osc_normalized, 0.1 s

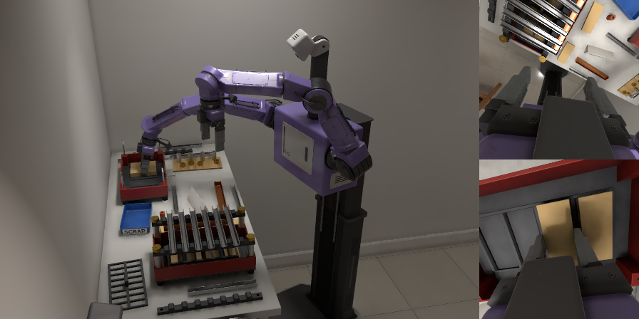R 567 -539 941, 25 -8 -96, -32 -95 0, 50. L 490 20 1283, 0 0 -100, 0 -100 0, 94. Base. Camera 1119 1344 1975, -43 -78 -46, -87 49 -1

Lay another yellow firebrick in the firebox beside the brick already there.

[-0.002, 0.000, -0.013, 0.000, 0.000, 0.000, 0.16, 0.000, 0.000, 0.000, 0.000, 0.000, 0.000, -1.00, 0.000, 0.000, 0.000]
